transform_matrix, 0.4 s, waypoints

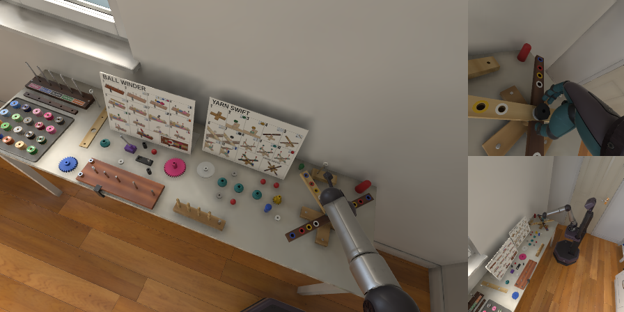R 578 62 115, -1 0 -100, 38 -93 0, 50, tips 15 14 124, 23 79 126, 6 79 125, -10 40 66, -22 39 59. Base. Camera 120 439 1058, 50 9 -86, 33 -94 10
matrix: 0.925 0.379 -0.005 0.578 0.379 -0.925 -0.002 0.062 -0.006 0.000 -1.000 0.115; gripper: 0.050; thumb: 0.015 0.014 0.124; index: 0.023 0.079 0.126; middle: 0.006 0.079 0.125; ring: -0.010 0.040 0.066; little: -0.022 0.039 0.059
base: 0.000 0.000 0.000

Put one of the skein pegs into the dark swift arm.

matrix: 0.869 0.496 -0.004 0.561 0.496 -0.869 -0.003 0.108 -0.005 0.001 -1.000 0.157; gripper: 0.033; thumb: 0.015 0.027 0.124; index: 0.023 0.070 0.126; middle: 0.006 0.071 0.125; ring: -0.010 0.040 0.067; little: -0.021 0.039 0.058
